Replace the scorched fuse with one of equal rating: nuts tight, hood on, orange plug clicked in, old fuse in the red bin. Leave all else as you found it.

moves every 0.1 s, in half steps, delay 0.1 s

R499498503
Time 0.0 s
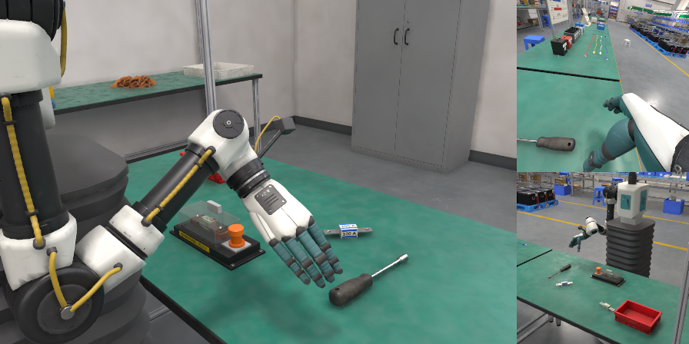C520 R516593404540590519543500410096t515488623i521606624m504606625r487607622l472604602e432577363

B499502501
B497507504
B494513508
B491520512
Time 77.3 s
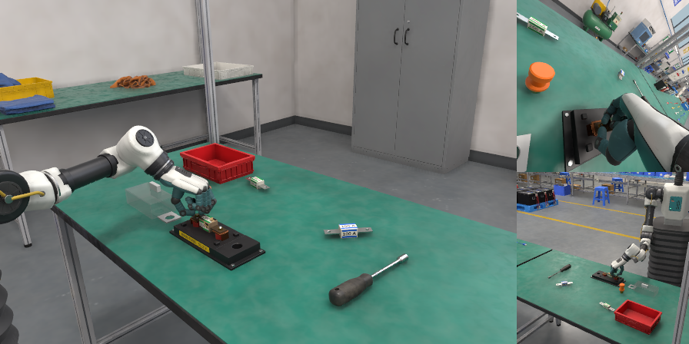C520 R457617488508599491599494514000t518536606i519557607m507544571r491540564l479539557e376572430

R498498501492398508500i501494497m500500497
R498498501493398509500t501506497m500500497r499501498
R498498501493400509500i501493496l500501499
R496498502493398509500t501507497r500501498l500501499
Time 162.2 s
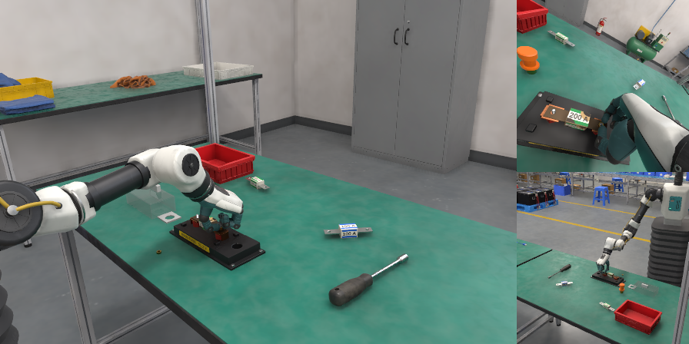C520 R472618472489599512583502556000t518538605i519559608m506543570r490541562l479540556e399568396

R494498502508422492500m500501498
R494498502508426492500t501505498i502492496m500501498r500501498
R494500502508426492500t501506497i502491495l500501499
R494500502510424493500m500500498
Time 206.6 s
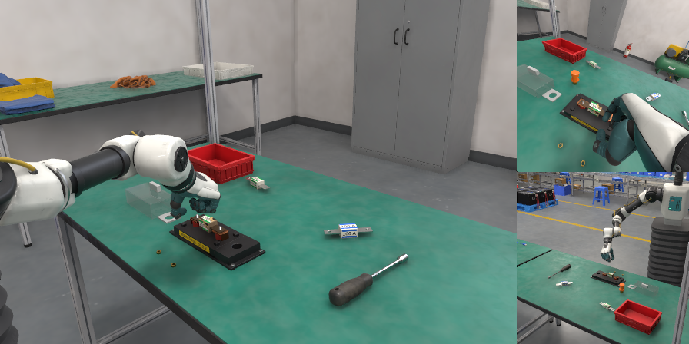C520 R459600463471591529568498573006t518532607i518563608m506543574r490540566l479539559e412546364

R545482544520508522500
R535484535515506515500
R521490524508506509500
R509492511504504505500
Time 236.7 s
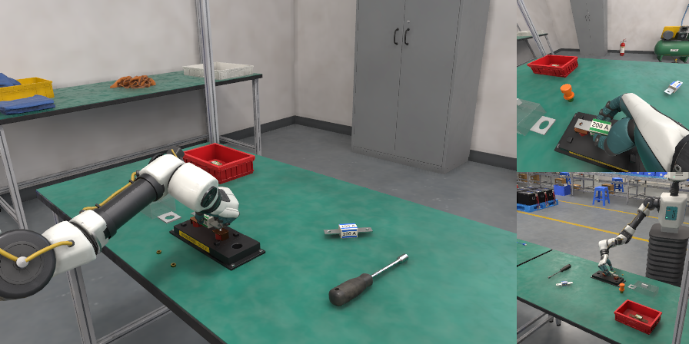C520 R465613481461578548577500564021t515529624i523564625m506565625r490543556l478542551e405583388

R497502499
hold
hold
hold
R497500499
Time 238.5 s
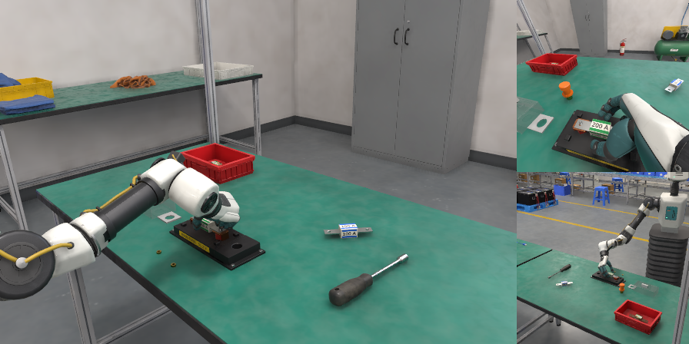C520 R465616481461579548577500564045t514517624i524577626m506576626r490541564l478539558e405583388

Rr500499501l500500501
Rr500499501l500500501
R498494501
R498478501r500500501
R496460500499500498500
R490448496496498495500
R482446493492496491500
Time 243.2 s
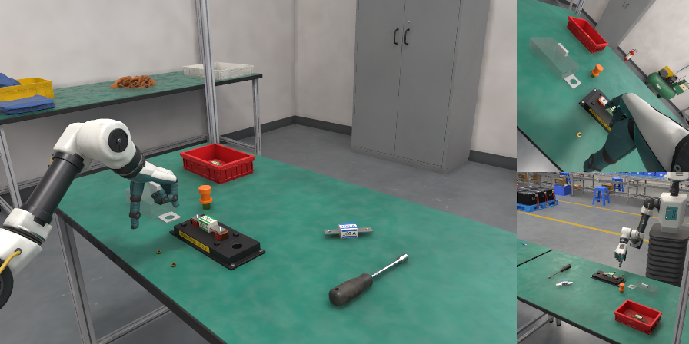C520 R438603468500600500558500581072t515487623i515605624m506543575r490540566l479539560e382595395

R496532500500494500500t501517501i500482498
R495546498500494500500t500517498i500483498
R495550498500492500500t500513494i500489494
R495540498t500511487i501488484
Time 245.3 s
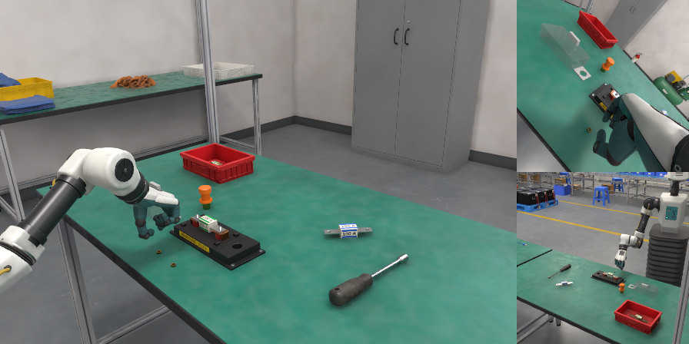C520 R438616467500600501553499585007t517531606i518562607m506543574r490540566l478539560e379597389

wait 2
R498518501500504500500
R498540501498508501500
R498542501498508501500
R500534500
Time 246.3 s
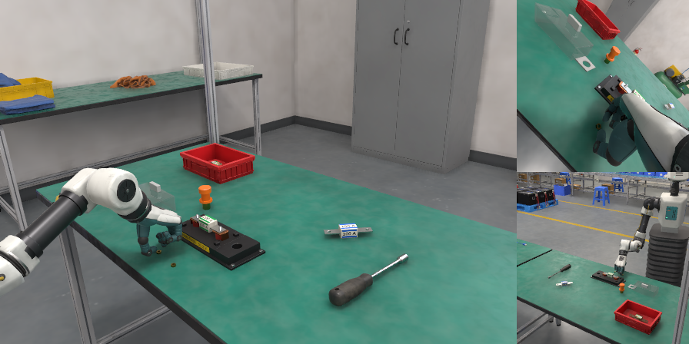C520 R438627467499600500557500582007t517531606i518563607m506543574r490540566l478539560e374598389

hold
R498500501
Rt500505501i500496501
hold
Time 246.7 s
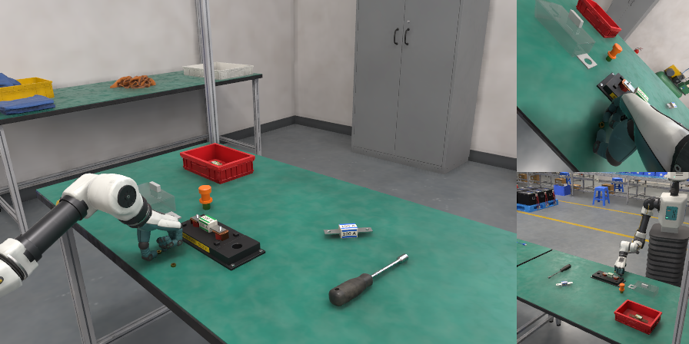C520 R438629467500600500557500582007t517531606i518563607m506543574r490540566l478539560e374598388

Rt500504500i500496500
Ri501495500
Rt500501500i501495500
Rt500501500i501495500
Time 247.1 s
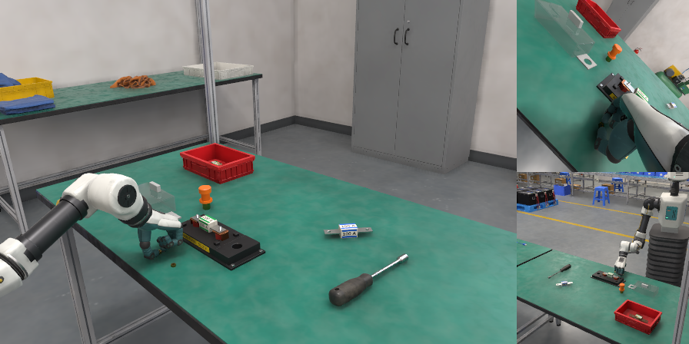C520 R438629467500600500557500582000t517536606i518559608m506543574r490540566l478539560e374598388

Rt500498499i500499499
Rt500501498i500498498m500500498r500500498l501500498
Rt501502498i500498498m500500497r500500497
Rt501503499m500500497r500500497l501500497
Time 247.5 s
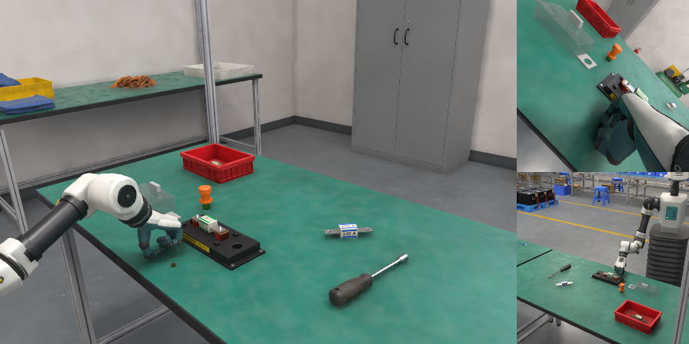C520 R438629467500600500557500582000t517535606i519557607m506543574r490540566l479539560e374598388

Ri500497499m500500497r500500497l501500497
Rm500500497r500500497
Rm500500497r500500497l500500498
Rt500503499m500500497r500500497l500500498
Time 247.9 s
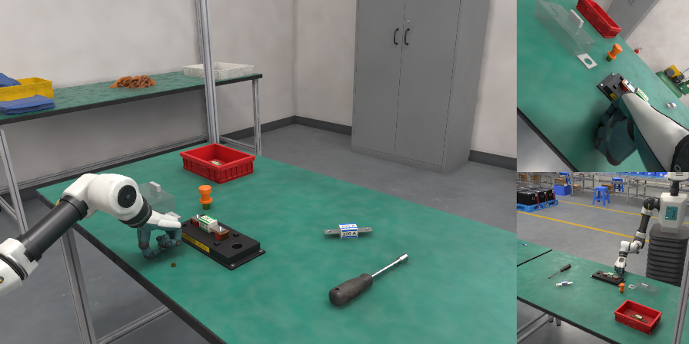C520 R438629467500600500557500582000t518536605i519557607m506544570r490540562l479539556e374598388

R497492499m500500497l500501498
R497484499m500500497r500501498
R498476501500498500500i500497499m500501498l500501499
R499470503500494500500t500501500i500498500m500501500r499502499
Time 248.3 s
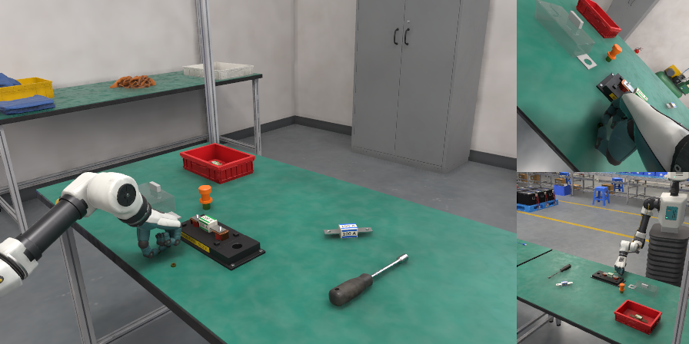C520 R438628467500600500557500582000t517536606i519556607m506544566r490540559l479540553e374598388

R500456500499482498500m500500502r499501500l500500501
R500442500500472500500r500500501
R502438506502468499500t500502499
R507444510500466500500i500498499m500500501r500500501
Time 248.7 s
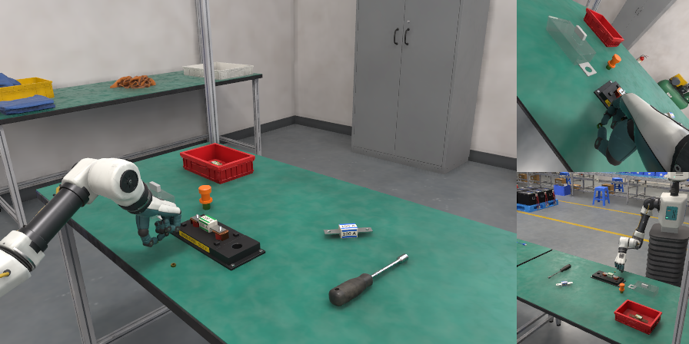C520 R438620467500600500546500589000t517536606i519556608m506544567r490541559l478540554e380597387

R519462524500464500500
R532478539500464500500
R537488547501466502500t500503499
R540492548501466502500i501497499
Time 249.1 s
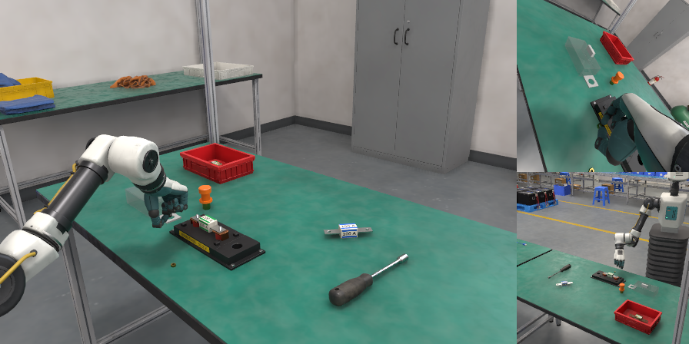C520 R442612472500600500521500598000t517536606i519556608m506544567r490541560l478540554e391591392

R541494550500466500500i501497498m500500499r500500499
R540496548499466498500t501504498i501496498r500501498l500501499
R537494545502468499500m500501498
R532494539502474499500l500501498
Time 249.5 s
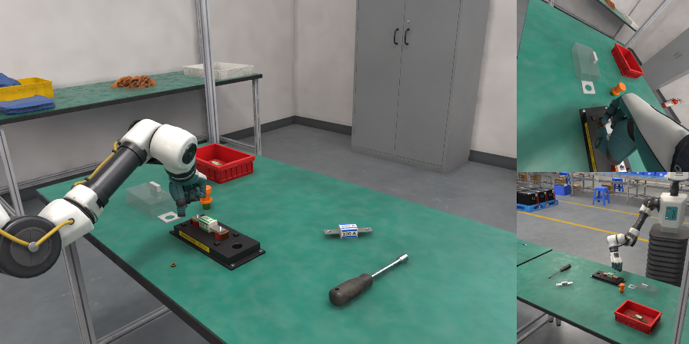C520 R452611483500600499495501600000t517536606i519556608m506544567r490542559l478540554e401583406

R520494526502482499500
R511494515499488498500
R505494507499494498500
Rt500503499i500497499l501500500
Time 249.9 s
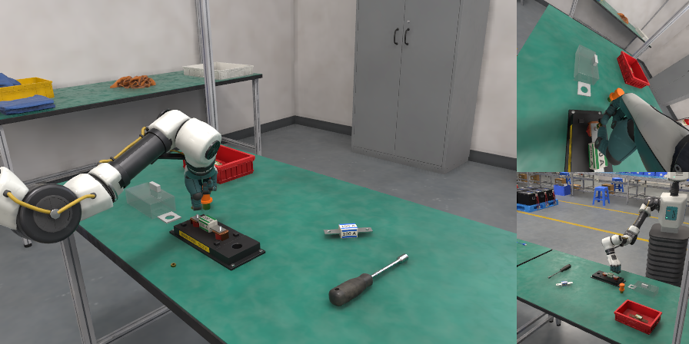C520 R457611489500600500480500598000t518536606i519556608m506545565r490542558l478541552e405574415

Rt500502499m500499501r500500501l501499501
Rm500499502l501499502
Rr500499502
hold
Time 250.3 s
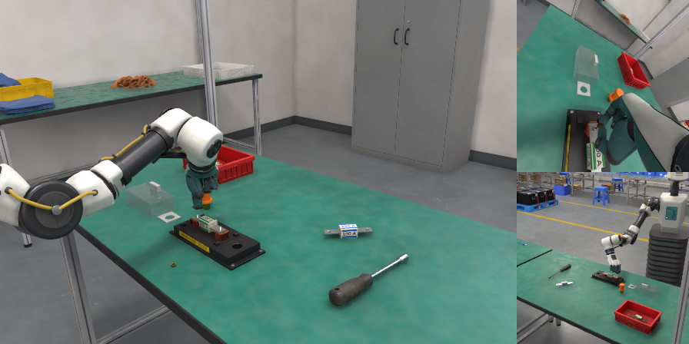C520 R458611490500600500479500598000t517536606i519555608m506544567r490542559l479540553e405574416

hold
hold
R498506501
R499514503
R500514504
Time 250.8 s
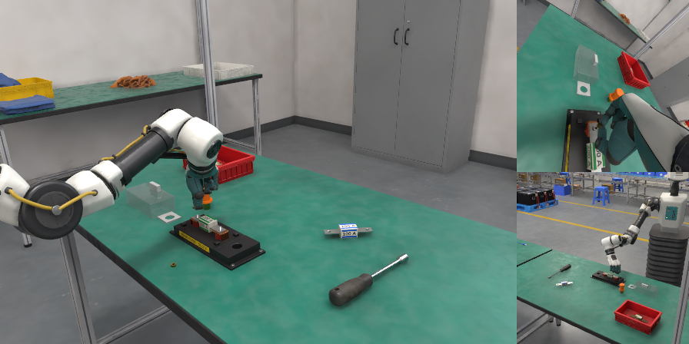C520 R458612490500600500479500598000t517536606i519555608m506544567r490541560l479540554e405574416

R502510504502500499500
R500508500
R497504499
R497502499
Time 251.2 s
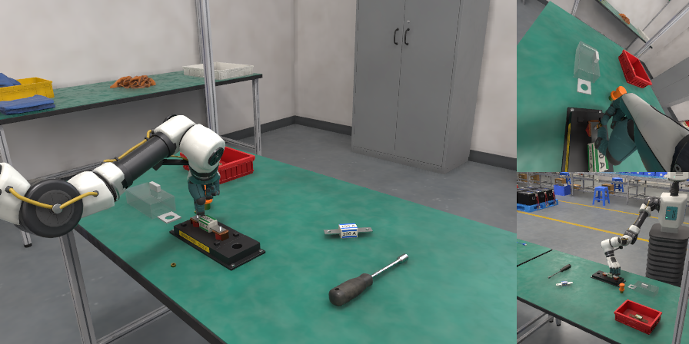C520 R458615490500600500479500598000t517536606i519555608m506544567r490541560l479540554e405574417

R497502499
R497502499
R496502500
R496502500
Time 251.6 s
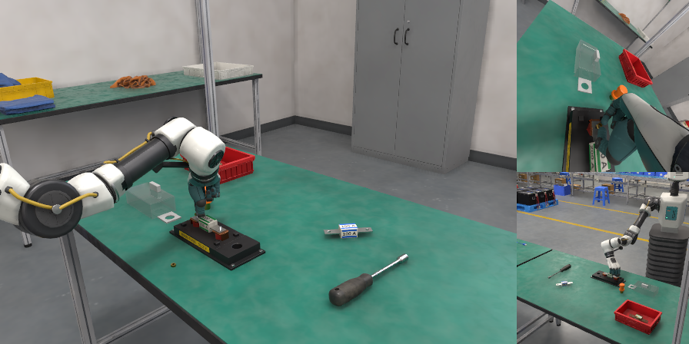C520 R458616490500600500479500598000t517536606i519555608m506544567r490541560l479540554e405574417

R496502500
hold
Rt501503499m500500501
Rt501504499i501497498
Rm500500499r500500499
Rr500501498l500500499
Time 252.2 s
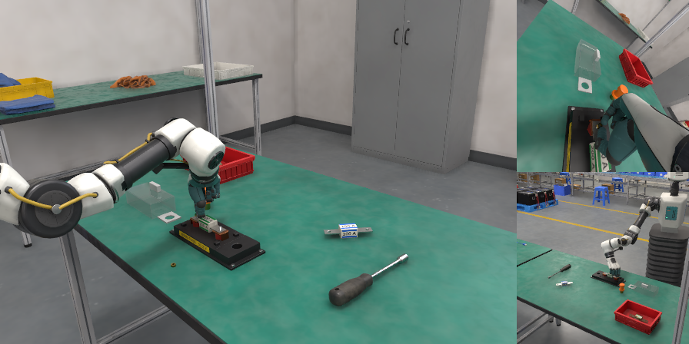C520 R458617490500600500479500598000t517535606i519555608m506544568r490541560l479540554e405574417

Rm500501498l500501499
Ri500496498m500501498l500501499
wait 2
R497502497500530500500
R498500496500558500500
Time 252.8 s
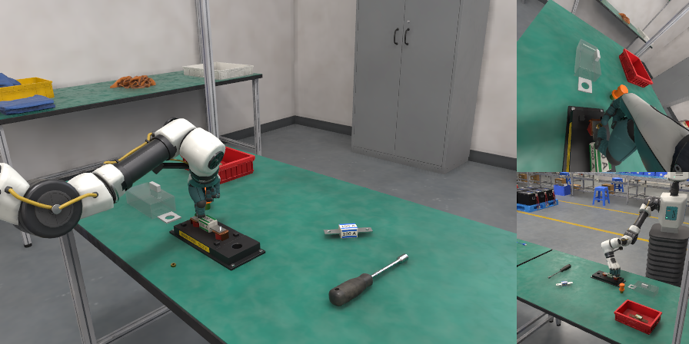C520 R459617490500600500482500598000t517535606i519555608m506545565r490542558l478541553e405574417

R496500495500568500500
R496500495500570500500
R496500495500570500500
R494500496500570500500
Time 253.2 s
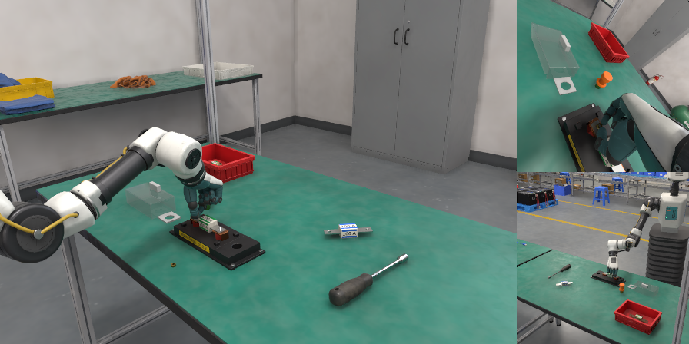C520 R459617489500600500532500595000t517536606i519555608m506545565r490542558l478541553e397582413

R494500496500570500500
R494500496500570500500
R492500497499570498500
R493500499499570498500
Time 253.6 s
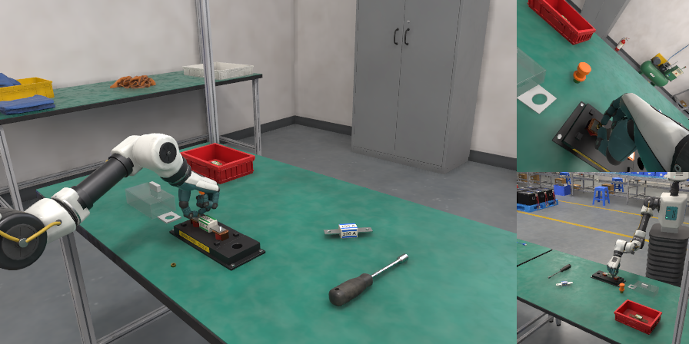C520 R458617489500600500575500566000t517536607i519555608m506545565r490542558l478541553e387587416

R493498499500570500500
R493498499500570500500
R492498501499570498500
R492498501499570498500
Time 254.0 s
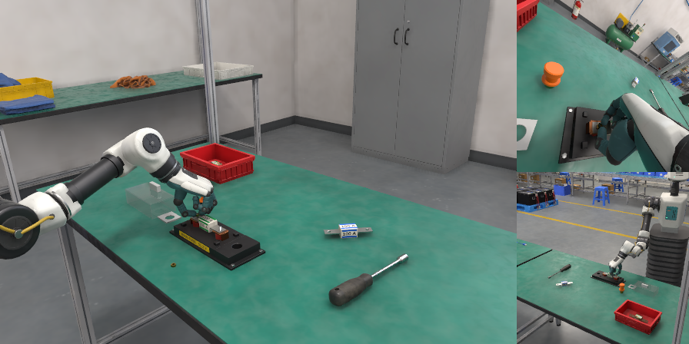C520 R458617488500600500598500520000t517536607i519555608m506545565r490542558l478541553e381585423

R492498501500568500500
R492498501500564500500
R493500499500542500500t502505498r500500499l500500499
hold
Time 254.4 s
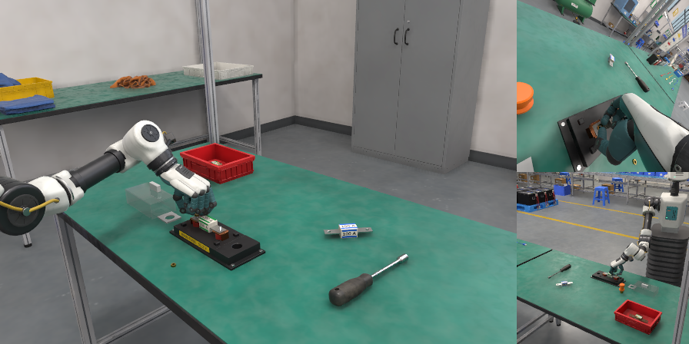C520 R457616488501600500596499474000t517536607i519556608m506545565r490542558l478541553e380579433

hold
hold
R494502502492500497500t500502499i500498499
R496502506488492492500t499500500i500501500
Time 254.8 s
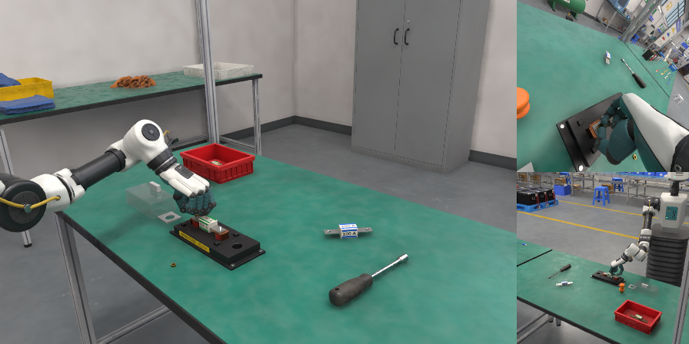C520 R457616488501600500596499471000t518536607i519556608m506545565r490542557l478541552e380578434

R498502505491456495500t500498500i500502500
R499502503494418502500t500496501i499503500
R499498498496402506500i500502500
R501496497495398504500t500498500
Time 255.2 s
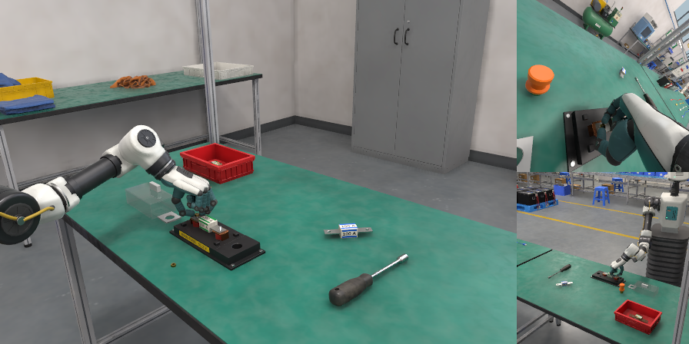C520 R457617489504600495599497512003t517533607i518559608m506545565r490542557l478541552e379582430

R500496500495396504500i500501500
R501496502496394506500t500501500
R500494504496392506500r500500501l500500501
R499494503496392506500t500503499i500497499m500499510r500498507l501498508
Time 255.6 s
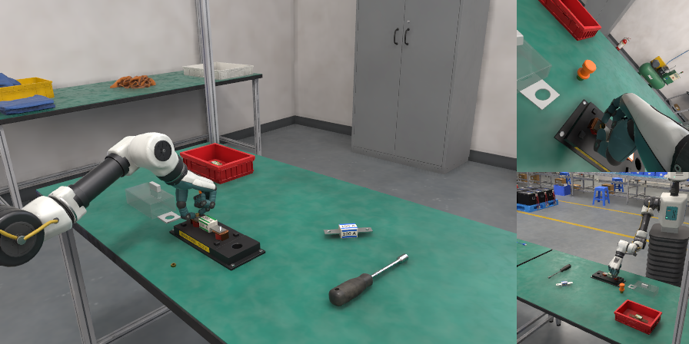C520 R458618489505600494561502579005t517533607i518560608m506545565r490542557l478541552e385586418

R499494503497392508500t500505499i500494500r500498508
R499494503497394508500i501495500
R499492503500422504500t500500499i500499499m500500502
R498492501502464504500t500503497i501497497m500500498r500500499l500500499
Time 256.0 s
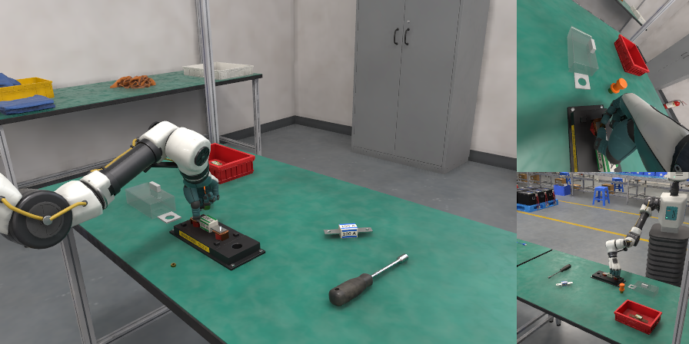C520 R458617490505600494488506599000t518535607i518557609m507544574r490540565l479539560e400578417

R497496499t500505496i501496496m500500497r500500497l500500497
Rt500503498i500498498m500500497
Rt500504499i500496498m500500497r500500497l500500497
R497496499501528497500i501495498m500500497
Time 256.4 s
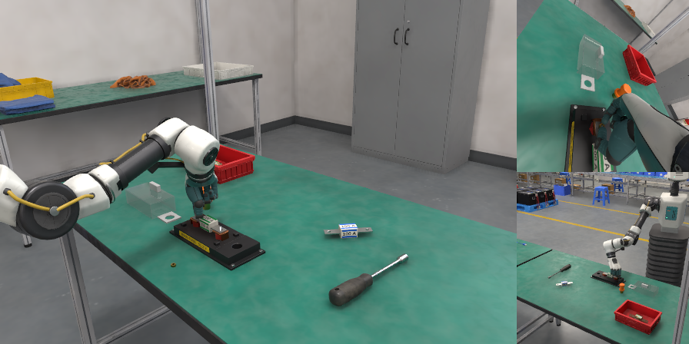C520 R458617490504600495480506598000t518536605i519557607m507544571r490540563l479539557e403575418

R499496498502570495500t501505499m500500497r500501498l500501498
R496498495505598496500t501506498i501494497
R496498495507608495500t501507497i501493496m500500498r499501499l500501499
R495498498504610494500t501507497r499501499l500500499
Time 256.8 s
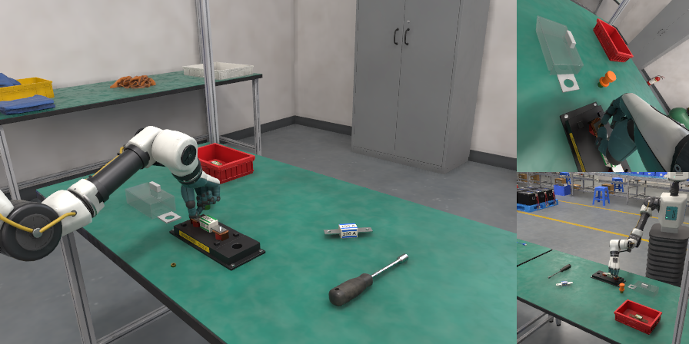C520 R458617489504600495533503594000t518536606i518557608m507544568r490541560l478540555e395583415

R495498498504608494500t501508496i502491495r500501499l500500499
R495498498504606494500
R493500499504604494500t501509496m500501498r500501498l501501499
R494500501503606492500i502490494
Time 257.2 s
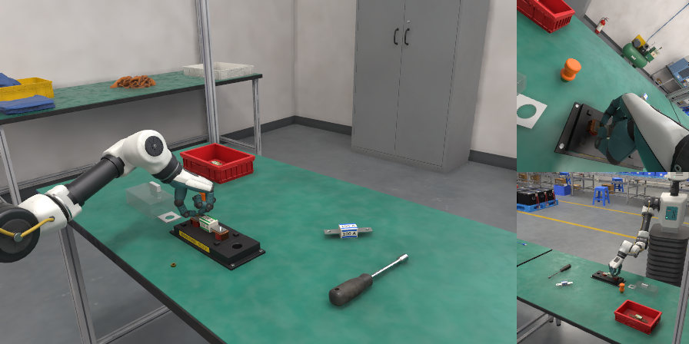C520 R458617489504600495591499542000t518536606i519556608m507544567r490542559l478540554e382586421

R492500501503606492500t501510495l500501499
R493498503503592492500t501507497i501493496
R494498502499554492500t501502499i499498499m500500501
R496498502493502494500t500498500i498502500r500500501l500499501
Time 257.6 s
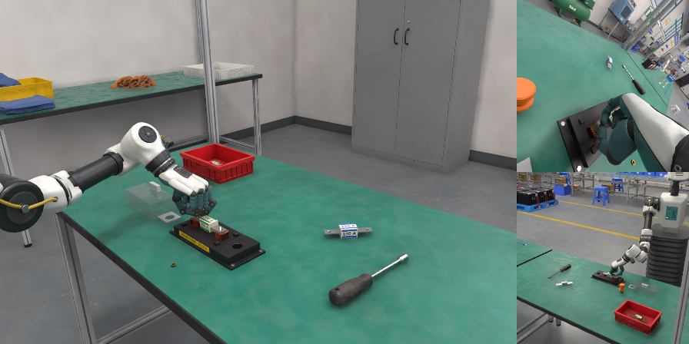C520 R457617489505600495596493473000t517536606i521556608m507545565r490542558l478542553e379578434

R498498501492450501500t501497501i499503500
R500498500492414506500
R501498497492400508500t500499500
R499496498492398508500i499502500m500499502r500499502l501500501
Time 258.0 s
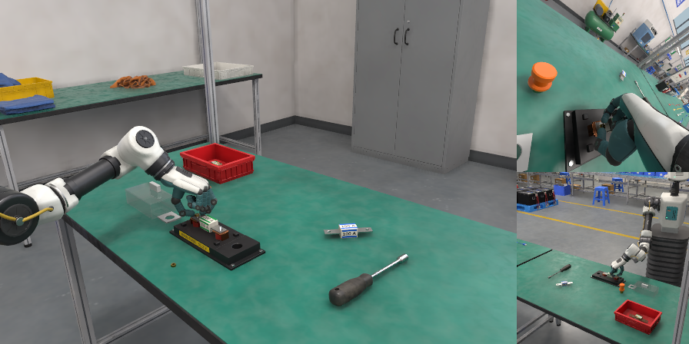C520 R457617489507599492599494516003t518534607i519559608m507545566r490542559l478541554e378582430

R500496500492394508500i499501500m500499505r500500502l501499503
R501496502493394509500m500500506r500500502
R500496504493392509500m500500505r500500502l501498503
R498494505493392509500t500504501i500495500m499500504r500498505l500499504
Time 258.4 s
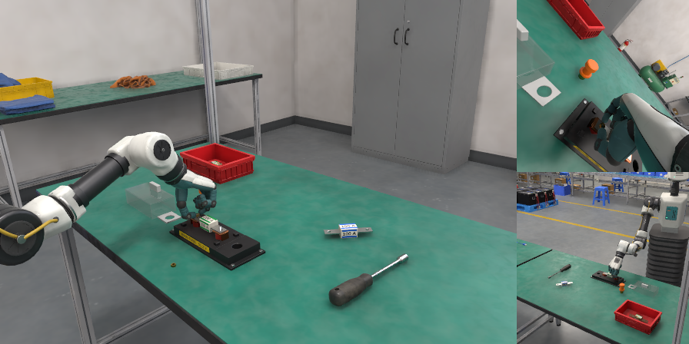C520 R458618489507599491558503581003t517534606i518560608m507544571r490542561l479540556e385586419

R497494503493392509500l500500503
R499494503494396511500t500499500i500495500m500500501
R499496503497432508500t500501498i500498498
R498496501t500506496i501494496m500500498r500500498l500500498
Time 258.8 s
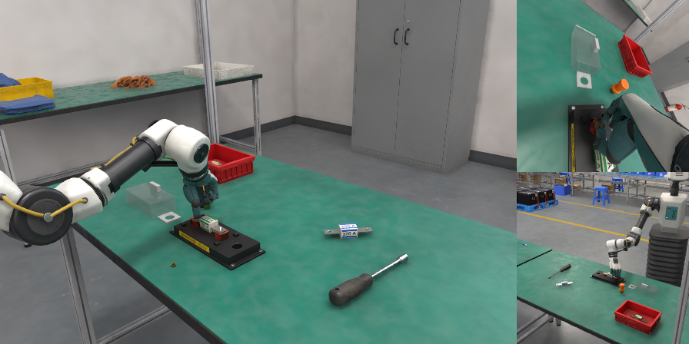C520 R458617490508599492486509599001t517534607i518557609m506543574r490540566l479539560e400578418

R497496497502530499500t501511494i502491494m500500497r500500497l501500497
R496496495507578495500m500500497r500500497
R494496496508600492500t502511495i502490494m500500497r500500497l501501497
R494496496508606492500i502489493m500500497r500500497
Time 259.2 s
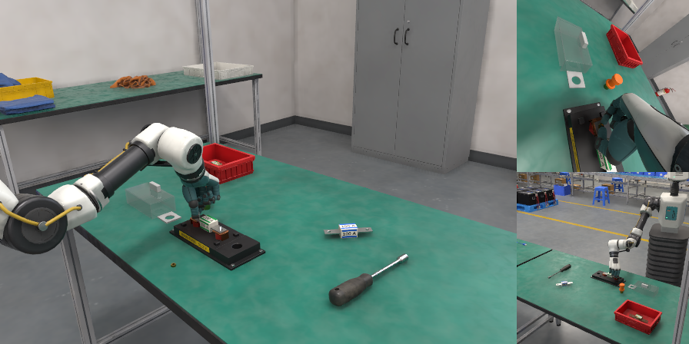C520 R458617489507599492518507598000t517536605i519556608m506544571r490540563l479539557e397580417

R495496498509610490500t502511494i503488492m500500497r500500497l500500498
R493496499509608490500t502511495m500500497r500500497l500500498
R494496501509606490500
R494496501507604491500m500500497r500501498l500501498
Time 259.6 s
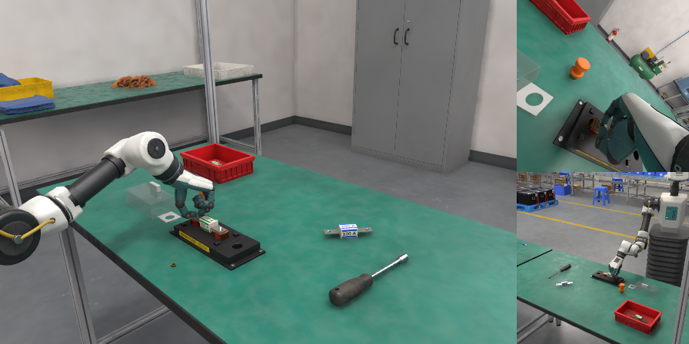C520 R458617489507599492583499556000t517537605i518557609m506544567r490540559l479540554e382587420

R494496502507606491500
R494496502507606491500t502510495i503487491m500500497r500501498l500501498
R495494504505584491500t501506498i501492496m500500499r500500499l500500499
R497494503501542493500t500501500i500499500m500500501r500499501l500500501
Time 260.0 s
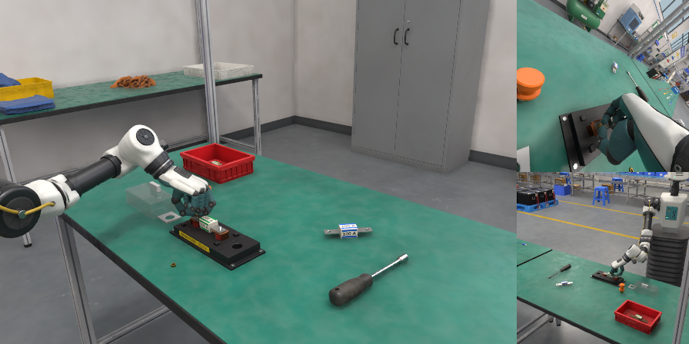C520 R457617489507599492598492482000t516537605i518557609m507544564r490541557l478541552e378580433

R498496501499494498500t502498500i500502499m500500502
R499498498496444506500t502497500i500503499r500500501
R501498497493410509500t501497500
R501496497492402508500t500499500
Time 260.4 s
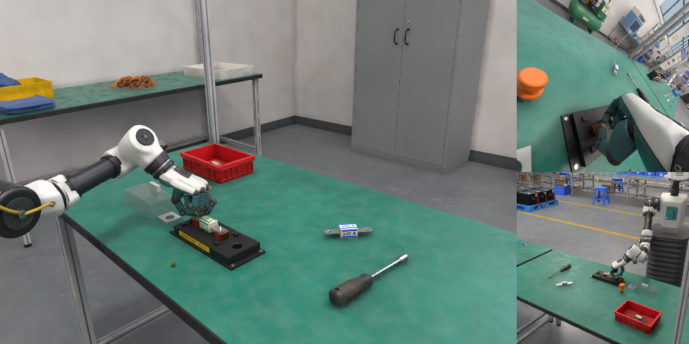C520 R457618489507599492600493500001t517535605i518559609m507544566r491540558l478541553e378580432

R500494500492400508500i500502499m500500502r500500502l500499501
R499496503492398508500i500501499m500500505r500500504l500500502
R501496502492396508500t500499501m500500506l500500503
R499496503493394509500m500500505r500499503l500500503
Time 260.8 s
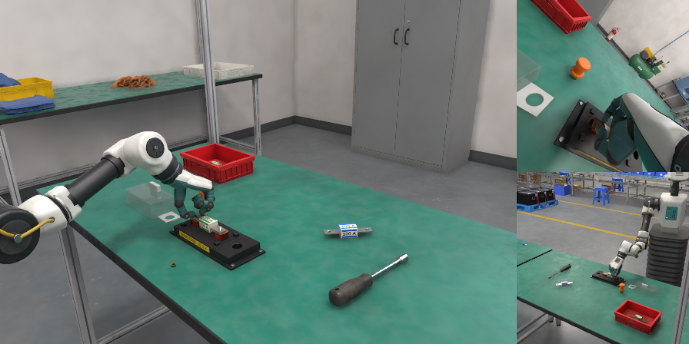C520 R457618489508599491572501569003t517535605i518561608m507543569r491540561l478540554e382586421

R500496504491390510500t500504501i500495500m500500504r499500504l501499505
R499496503491394510500
R499494503494400511500t500499500i501495500
R497494503497434508500t500500499i500498499
